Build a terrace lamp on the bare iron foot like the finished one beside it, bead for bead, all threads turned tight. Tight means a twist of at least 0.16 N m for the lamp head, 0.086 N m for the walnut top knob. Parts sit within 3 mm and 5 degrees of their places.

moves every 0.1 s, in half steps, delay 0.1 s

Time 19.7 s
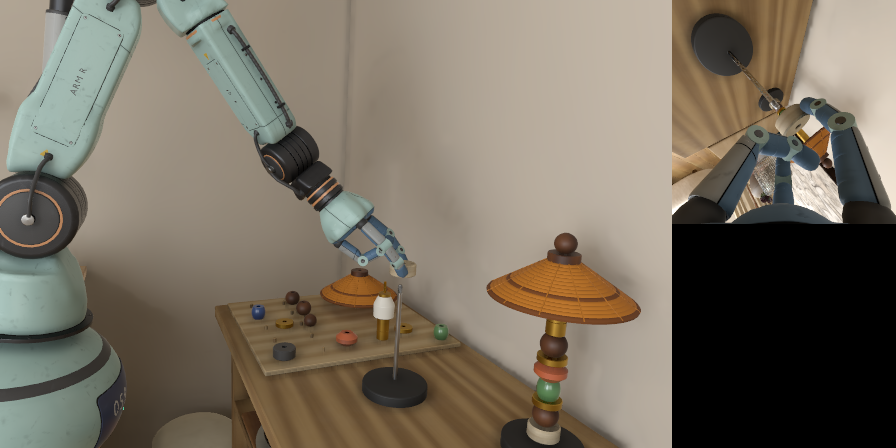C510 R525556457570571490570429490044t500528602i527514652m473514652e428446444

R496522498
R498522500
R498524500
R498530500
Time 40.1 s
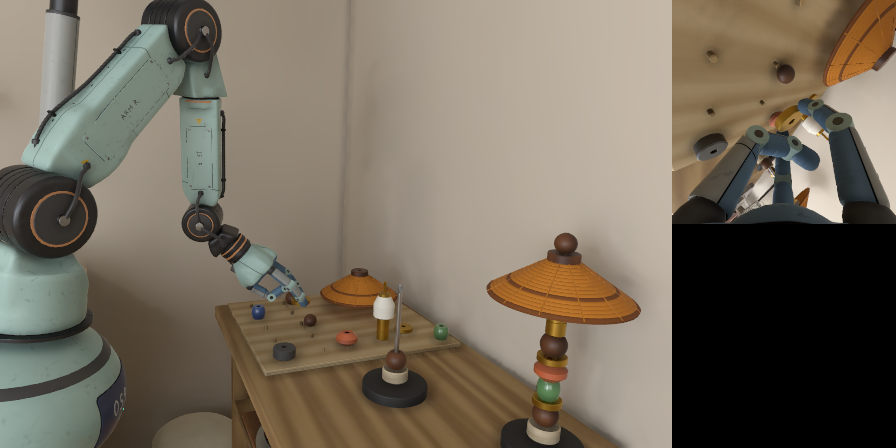C510 R485586506571569515567427512040t500528602i525512652m475512652e433458474

R557446426500512502500
R555448424500512502500
R555448424500512502500
R553450424498510500500
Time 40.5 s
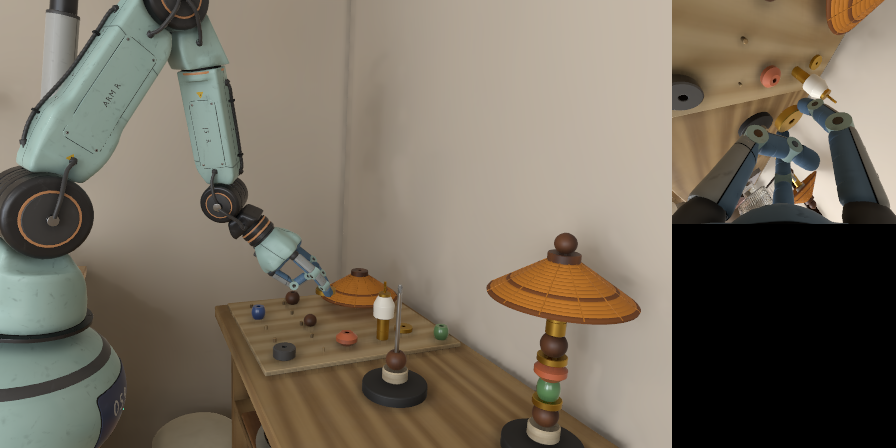C510 R497575489571570509570429506040t500528602i525512652m475512652e430450457

R553448422498510498500
R550450420500512498500
R544450419500512498500
R542450419498512496500
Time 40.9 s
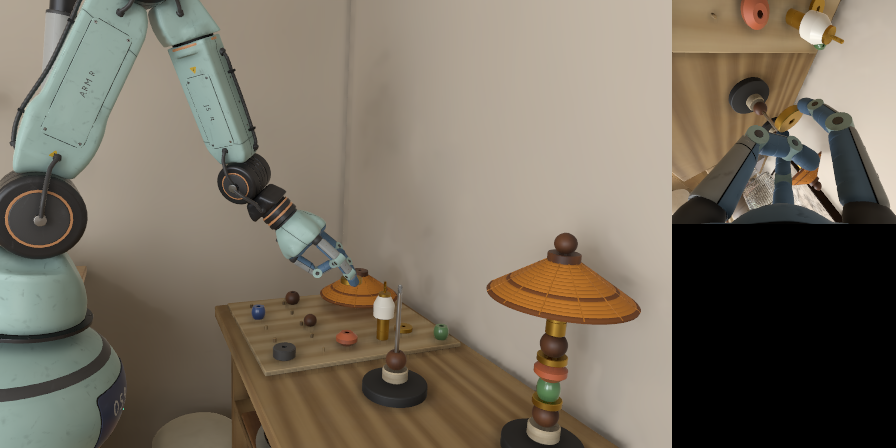C510 R509563472572570503570428501040t500528602i525512652m475512652e424445445

R551458426498510496500
R558470442498508496500
R558484466500506498500
R549496486
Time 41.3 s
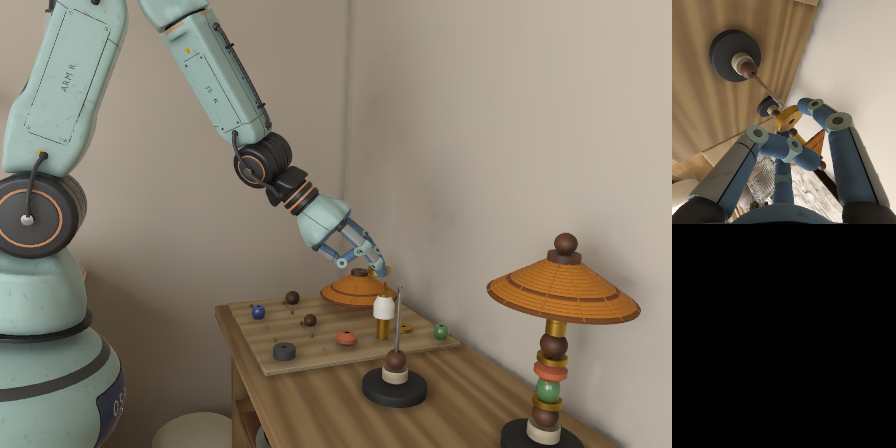C510 R519555458573568498568427498040t500528602i525512652m475512652e423444442

R528502498
hold
hold
hold
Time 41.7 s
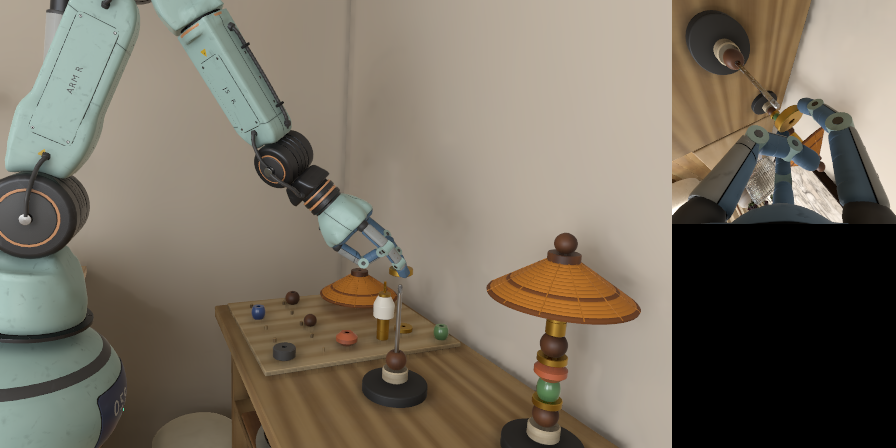C510 R526555456573568497568427497040t500528602i525512652m475512652e427445442

hold
hold
hold
R500512500500500502500
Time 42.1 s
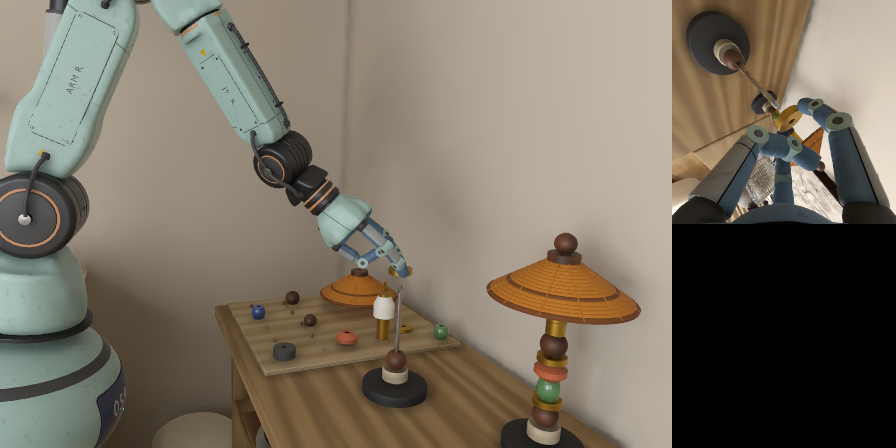C510 R525555456573568497568427497040t500528602i525512652m475512652e427445442

R502524498500500506500
R504526498
R502522500
R500524500
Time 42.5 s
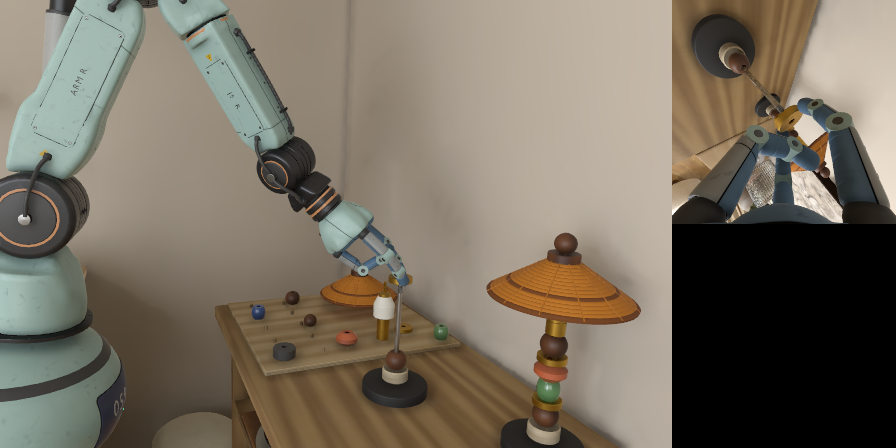C510 R526559456571570497570429497040t500528602i525512652m475512652e430447443

R498530500
R498538500
R500544500
R500546500
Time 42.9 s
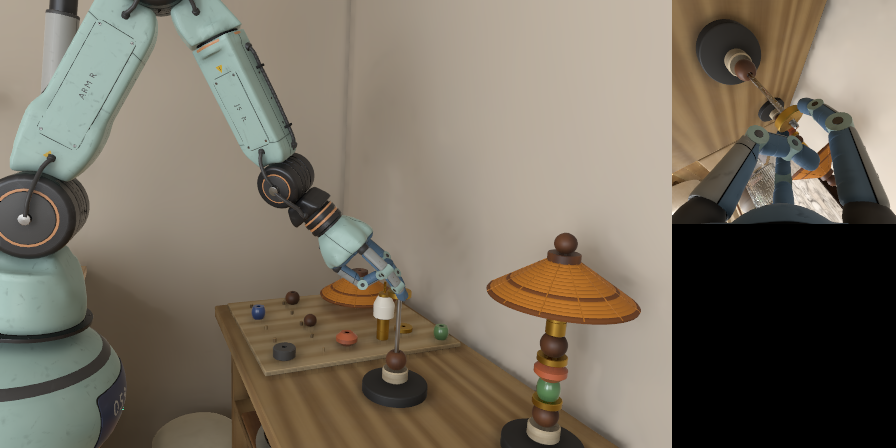C510 R526566456571570497570429497040t500528602i525512652m475513652e436449444

R500548500
R500546500
R500548500
R498548500
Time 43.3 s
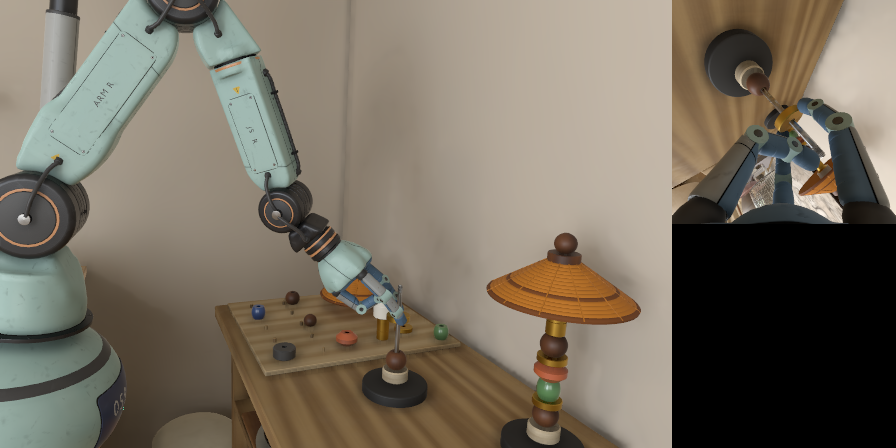C510 R526578456571570497570429497040t500528602i525512652m475513652e447456447

R498546500
R500540500
R500532500
R500518500
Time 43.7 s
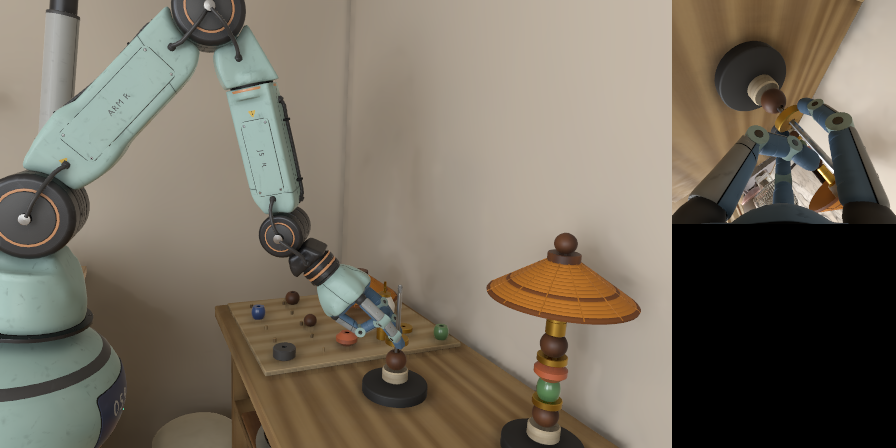C510 R526588456571570497570429497040t500528602i525512652m475513652e454462449

hold
hold
hold
Ri505504499m495504499
hold
